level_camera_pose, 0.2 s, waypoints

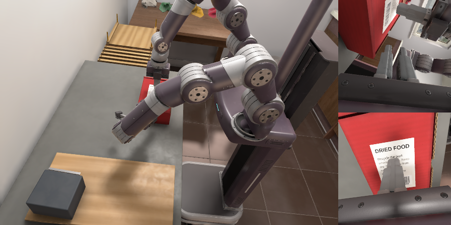R 19 660 809, 1 100 0, 100 -1 -5, 0. L 20 629 663, 43 25 87, 4 -96 26, 14. Base. Camera 1636, 8 71 70, 99 -11 0
R505665452501600500600499495000 L505657416543525587504404526014 B500500500

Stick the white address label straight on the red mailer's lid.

R504667448501600500600499495000 L505656413544525586504403526014
